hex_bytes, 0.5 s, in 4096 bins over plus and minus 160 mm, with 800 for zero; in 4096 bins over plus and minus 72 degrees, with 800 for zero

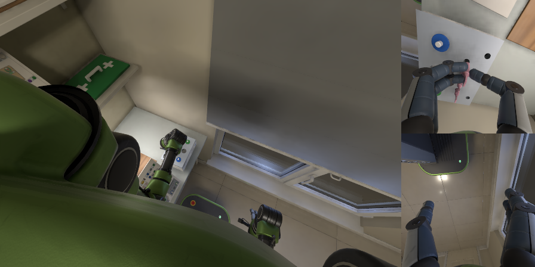R 251 922 -47, 5 99 10, 42 -11 90, 126, tips 0 -75 146, 12 74 147, -12 74 147. L -187 923 362, 0 100 0, -98 -1 19, 1, tips 0 10 129, 12 -9 131, -12 -8 130. Base. Head 25 62. Camera 1040, 0 88 47, 100 0 0

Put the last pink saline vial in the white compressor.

80080080080080080000080080080080080080080080080080F80681F82280A796FFF800800800800800800800800800800800800800800
